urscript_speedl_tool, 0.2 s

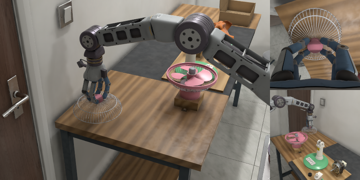R -146 740 1168, 1 100 0, 58 0 81, 27, tips 19 -21 146, 18 22 145, -18 22 146, -18 -23 146. Camera 830, 0 52 86, 100 -1 0

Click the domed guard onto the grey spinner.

speedl(in_tool([-0.078, 0.088, -0.223, 0.00, 0.00, 0.00]), a=5)
rq_move(230)
set_thumb([-0.003, 0.011, -0.010])
set_index([0.000, -0.015, -0.010])
set_middle([0.000, -0.015, -0.010])
set_ring([0.000, 0.020, -0.010])
